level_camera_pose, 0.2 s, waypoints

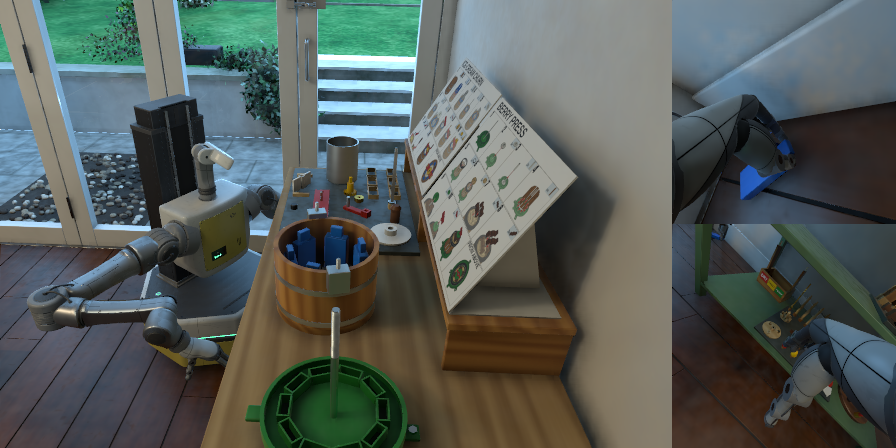R -358 1112 1043, 0 100 0, 98 0 20, 104, tips 9 -10 133, 25 112 135, 6 113 135, -11 113 131. L 397 1422 1964, 0 100 0, -88 0 -47, 11, tips 15 -32 134, 16 -69 136, 7 -48 68, -11 -46 60. Base. Camera 1463, 1 50 87, 100 -2 0
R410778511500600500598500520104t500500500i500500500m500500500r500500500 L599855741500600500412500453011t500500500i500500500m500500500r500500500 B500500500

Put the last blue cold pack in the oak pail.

L599849741500600500412500453000t500488497i502512497r500499500
